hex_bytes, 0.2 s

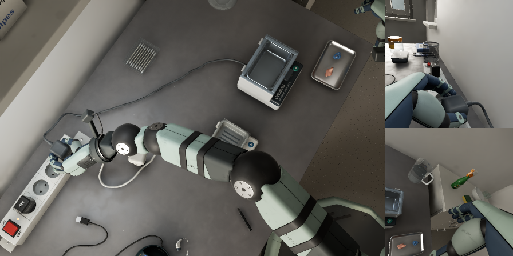R 366 745 393, 0 100 0, -23 0 97, 81, tips 13 -10 103, 18 89 104, 3 90 105, -11 90 102. L -303 950 185, -69 59 43, 51 -4 86, 30, tips 13 -15 104, 20 -58 105, 6 -58 105, -9 -36 47. Camera 1037, 1 97 25, 100 -1 0

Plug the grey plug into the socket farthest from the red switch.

800800800800800800000800800800800800800800800800800800800800800800800800800D0B800800800800800800800800800800800800
